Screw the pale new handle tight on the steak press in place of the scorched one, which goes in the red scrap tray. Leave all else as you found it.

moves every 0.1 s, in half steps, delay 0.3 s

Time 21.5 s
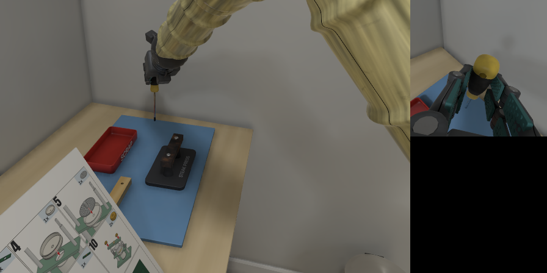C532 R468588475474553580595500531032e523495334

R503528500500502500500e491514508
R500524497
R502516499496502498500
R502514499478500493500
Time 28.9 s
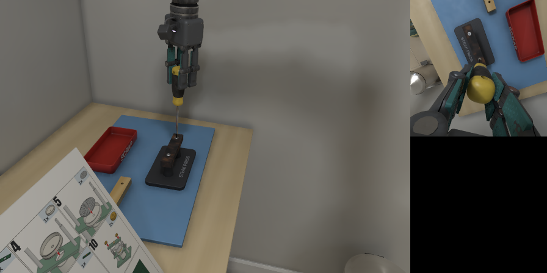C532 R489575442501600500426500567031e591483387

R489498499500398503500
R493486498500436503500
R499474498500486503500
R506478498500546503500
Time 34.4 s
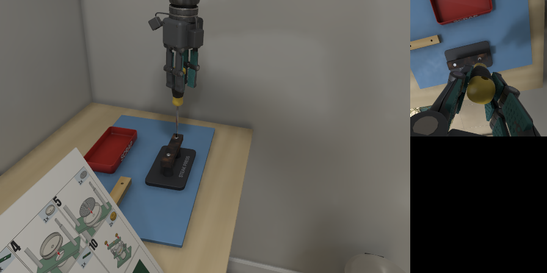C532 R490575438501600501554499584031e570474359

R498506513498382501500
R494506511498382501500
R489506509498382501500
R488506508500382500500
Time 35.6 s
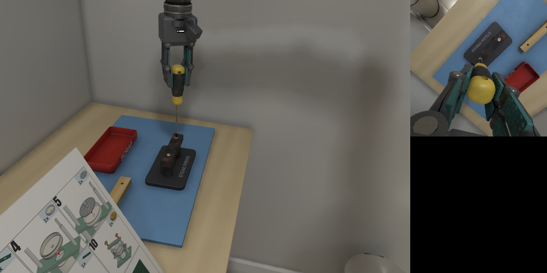C532 R486574443501600500406501466031e598496403

R510500494499616498500
R512500492499616498500
R509498489499616498500
R506498489500616497500
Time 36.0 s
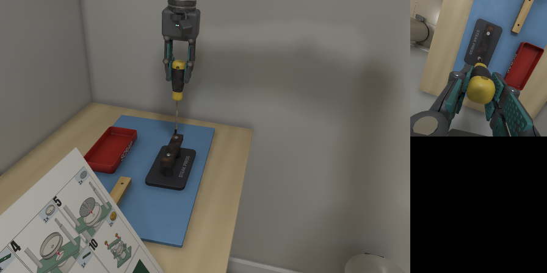C532 R488572443500600500402500521031e596489395

R505498488500618497500
R501500486499616498500
R499500487499616498500
R496500490500616497500
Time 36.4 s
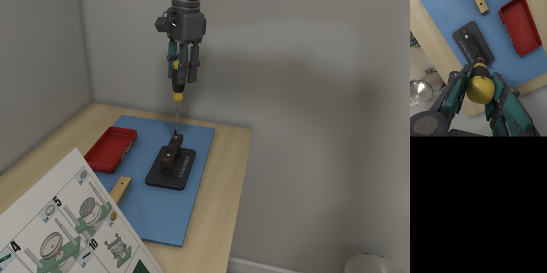C532 R490572441500600500454500589031e588479380

R494500490500616497500
R491498489500616500500
R491498492500616500500
R490500495499616498500
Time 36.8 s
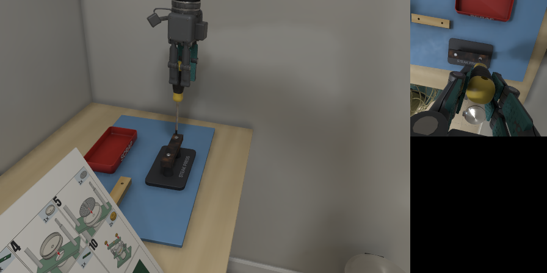C532 R490572438500600500539500592031e575474363

R487500498500616497500
R489500502500616497500
R490500504500614500500
R492500507500614500500
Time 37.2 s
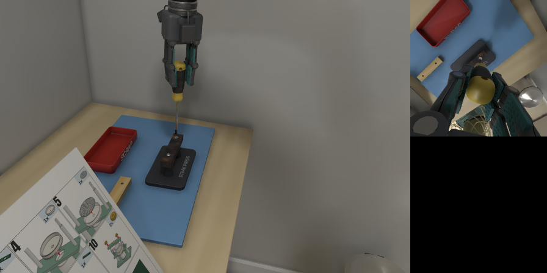C532 R488572437500600500596501529031e558475347

R494500508499616498500
R494500508499616498500
R495500510502608499500
R500500506502568499500
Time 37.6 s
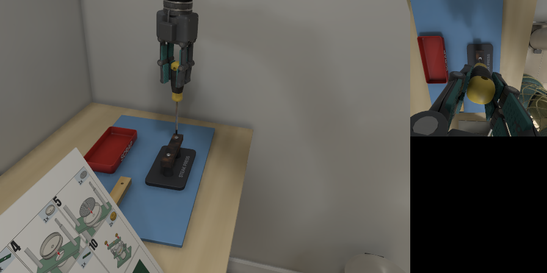C532 R486572437500600500583500445031e541481336

R500500500500524500500
hold
hold
R499506498
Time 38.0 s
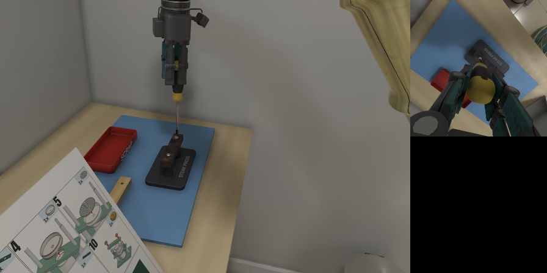C532 R484572439500600500526500403031e529489331

R499512498
R500516500
R500514500500492500500
R500508494500452500500
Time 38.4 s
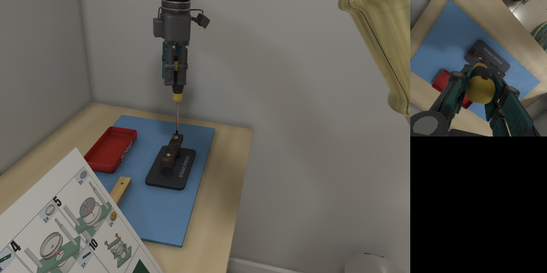C532 R484572439500600500524500403031e529489331

R504508489500408500500e543470518
R506508489498386501500
R508508491498382501500
R509508492498382501500
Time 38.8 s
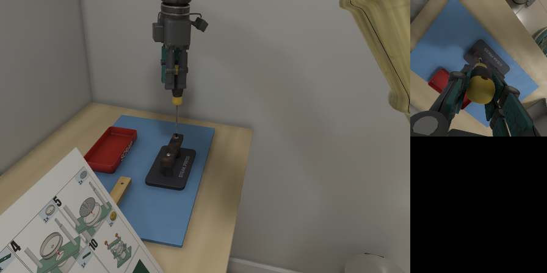C532 R484574439500600500538500408031e531488332

R510508494497382500500
R513508497496382501500
R513508499496382501500
R513508502498382501500
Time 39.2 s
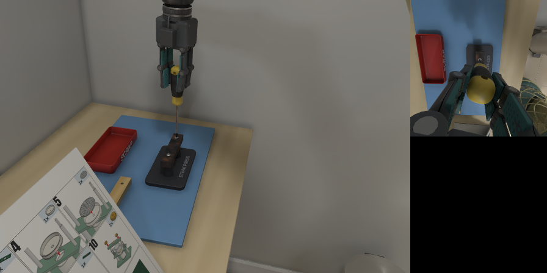C532 R486575437500600502591500459031e545480338

R510508505498382501500
R509508508497380500500
R506506510496380501500
R505506512496382501500
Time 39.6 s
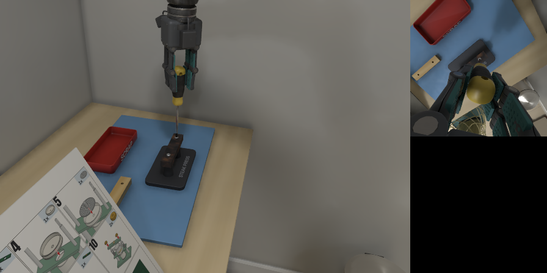C532 R489575437500600502585499553031e562474351

R502506511498382501500
R499506511498382501500
R496506511498382501500
R494506511498380501500
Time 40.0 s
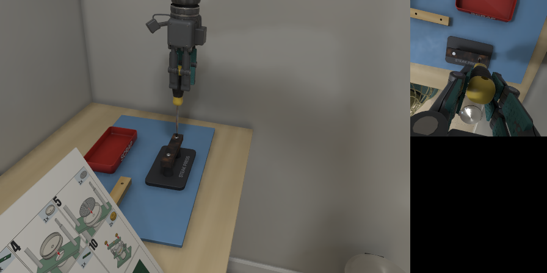C532 R490575439501600501513499599031e578475368

R491506511498382501500
R488506508498382501500
R488504505501382502500
R489504502503382503500
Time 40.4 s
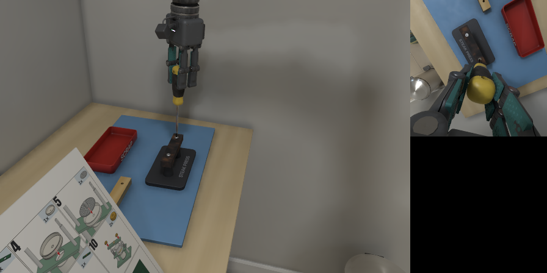C532 R490575441500600501441499581031e591482386

R487500501500390503500
R492488499500430503500
R497476500500482503500
R506476498500544503500
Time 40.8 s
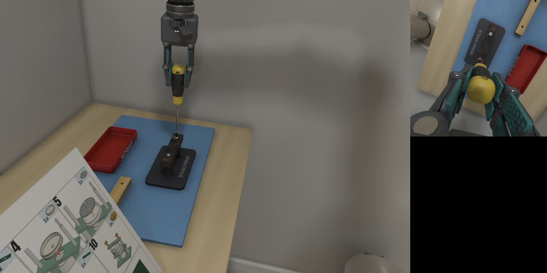C532 R487575443501600500400501506031e597492399

R510488496500592500500
R513498497499612498500
R512500495499616498500
R512500492500616497500
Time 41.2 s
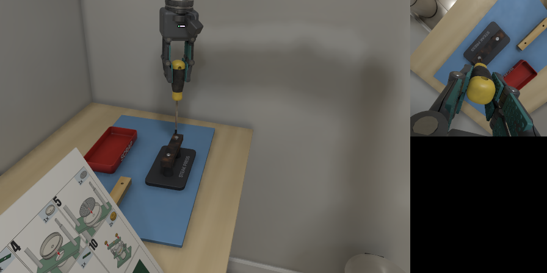C532 R487572443500600500402500479031e598494401

R509498489500616497500
R505498488502616499500
R504498486500616500500
R502500487499616498500
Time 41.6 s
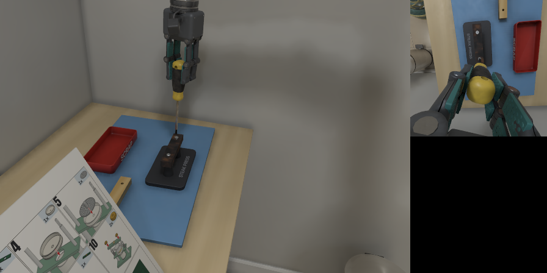C532 R489572442500600499420500560031e593484388

R498500489499616498500
R495500488500616497500
R495498488500616497500
R494498490500616500500
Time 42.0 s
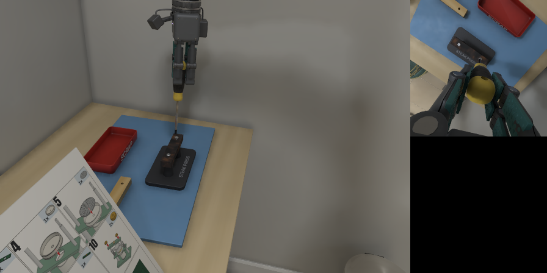C532 R490572440499600500485500599031e582476371

R491500492500616500500
R489502496499616498500
R487500498499616498500
R490500501500616497500
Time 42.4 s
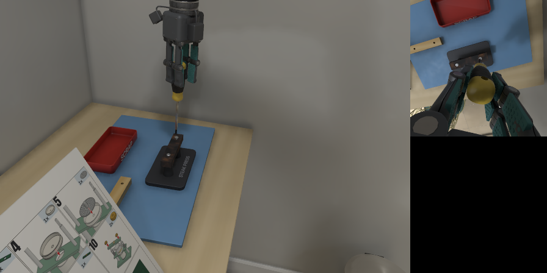C532 R489571437500600500574500567031e567473355

R490498504500616497500
R490500506500616500500
R491502508500616500500
R495500510502616499500
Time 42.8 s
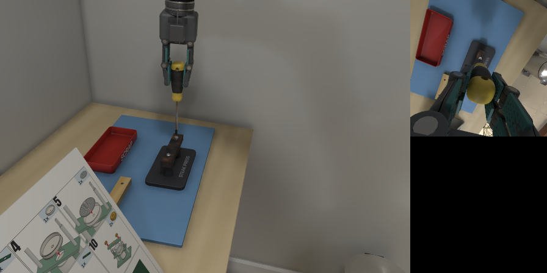C532 R487572437500600500599500485031e549478341

R497498508500608497500
R497498505500566500500
R500500503500524500500
hold
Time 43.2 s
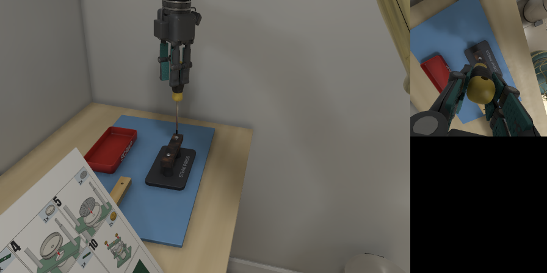C532 R485572438500600500552500414031e534486332

hold
R497504497
R500508497
R500514497
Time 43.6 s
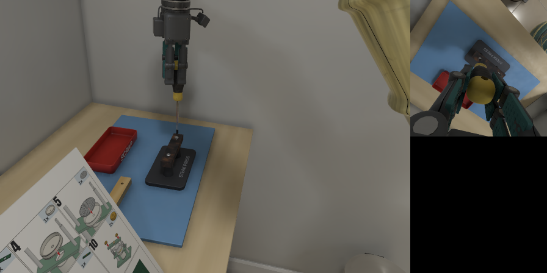C532 R484572439500600500524500403031e529489331

R500518497500492500500
R500514494500450500500
R505508490500408500500e545468521
R506508489498388501500e562462531
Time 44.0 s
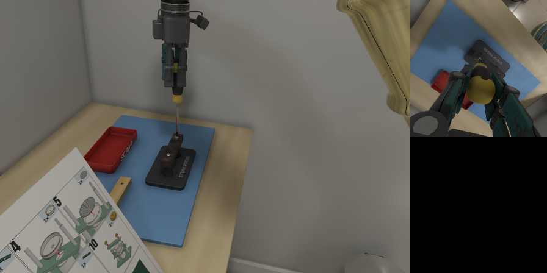C532 R484574439500600500524500403031e529490331

R508508491497382503500e571460542
R509508492496382501500e576462550
R510508494497382500500
R513508497498382501500
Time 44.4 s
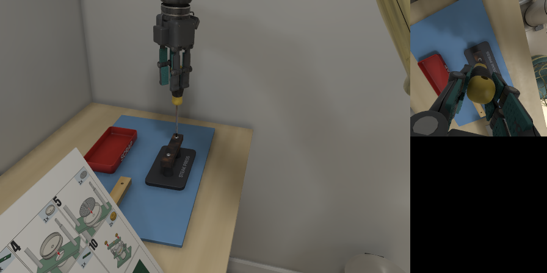C532 R485574437500600501573501431031e537484334

R513508499497382503500
R511508504496382501500
R511508506497380500500
R509508508498382501500
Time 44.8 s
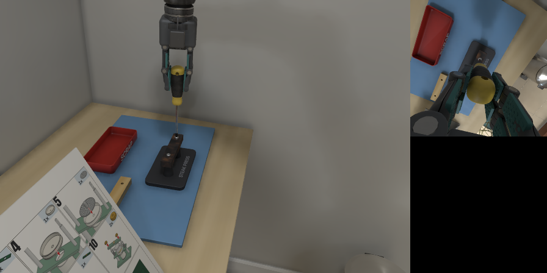C532 R487574436500600502599499512031e553476344

R506508510497382503500
R503508513496382501500
R501508513496380501500
R499508511498382501500
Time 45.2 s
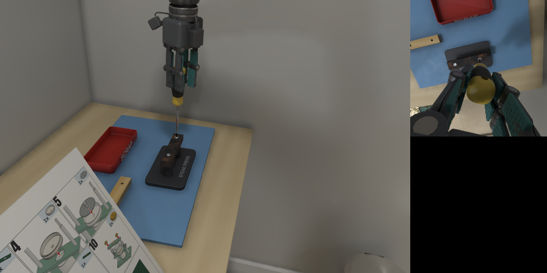C532 R489574437501600502563498578031e571474359

R496506511498382501500
R494506511498382501500
R491506511498382501500
R489506509500382503500
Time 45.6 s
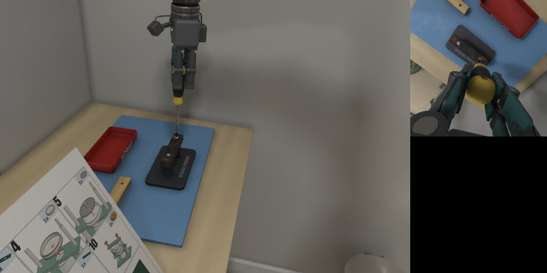C532 R490574440500600501480499598031e585478377

R488506505500382503500
R487504503500382503500
R487500501501390504500
R492488499501432504500
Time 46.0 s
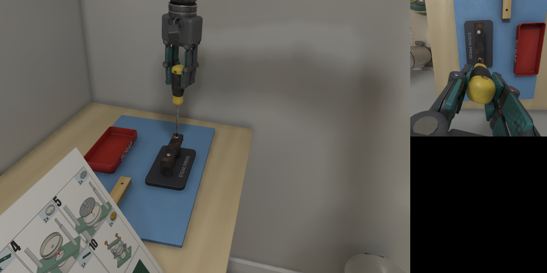C532 R488575442501600500407501537031e594488393

R499476498501482504500
R506478498500544503500
R511490498499592498500
R511500498499612498500
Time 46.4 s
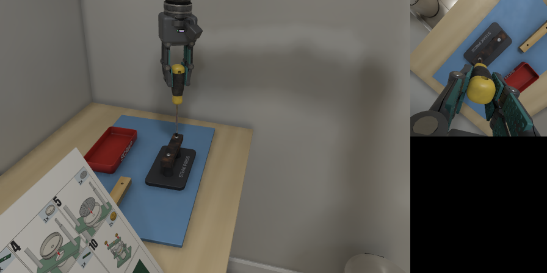C532 R486574443501600500406501466031e598496403

R509500495499616498500
R511498491500616497500
R509498489500616497500
R506498489502616499500
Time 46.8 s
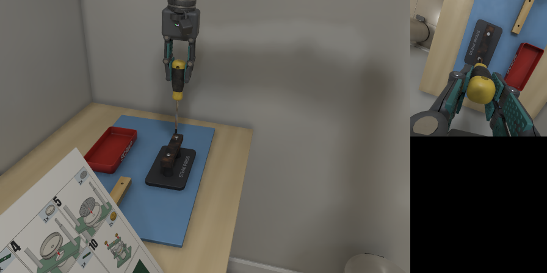C532 R488572443500600500402500521031e596489395

R505498488500616500500
R502500487499616498500
R499500487499616498500
R495500488499616498500
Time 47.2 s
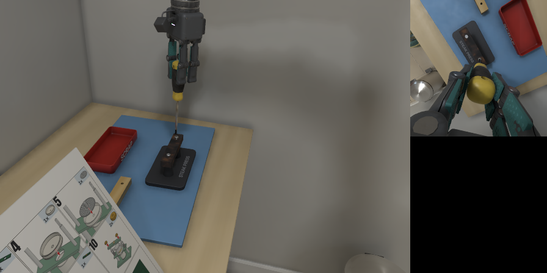C532 R490572441500600500454500589031e588479380

R495498488500616497500
R492498491500616497500
R489500491499616498500
R490500495500616500500
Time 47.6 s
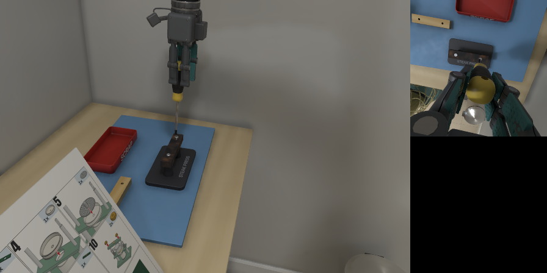C532 R490572438499600500539501592031e575474363

R489500499502616499500
R487500501500616497500
R487500503499616498500
R492500507500616500500
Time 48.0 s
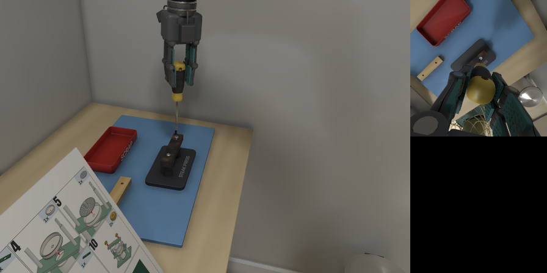C532 R488572437500600500596500529031e558475347

R494500508500616500500
R494500508502616499500
R495500510500608497500
R498500507500566500500
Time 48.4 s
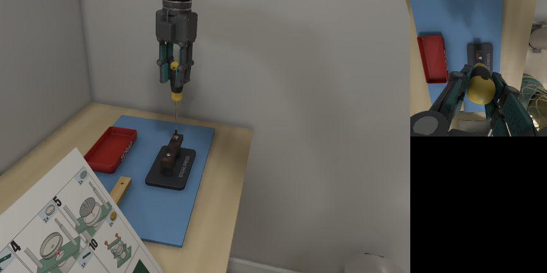C532 R485572437500600500583500445031e541481336

R500500503500522500500
R502498499500504500500
hold
hold
